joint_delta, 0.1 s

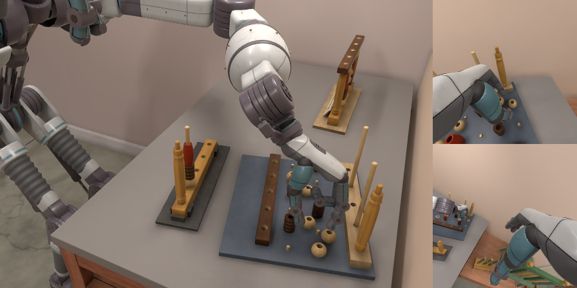R joints 130 64 -50 105 -98 107 -145, 645 -392 512, 0 0 -100, 100 0 0, 119, tips 21 -14 152, 30 130 154, 6 130 155. L joints 118 16 -94 76 50 -62 99, 941 -121 84, 12 -36 -92, -94 -34 1, 22, tips 21 -28 153, 22 -88 155, 8 -54 93. Torso joints 377. Base. Camera 1012 -674 627, -38 73 -57, 89 46 0

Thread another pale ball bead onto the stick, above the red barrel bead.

R503498501498500502499500t500500500 L497493494493489508510501t500500500i499501500m500500499 T497 B500500500
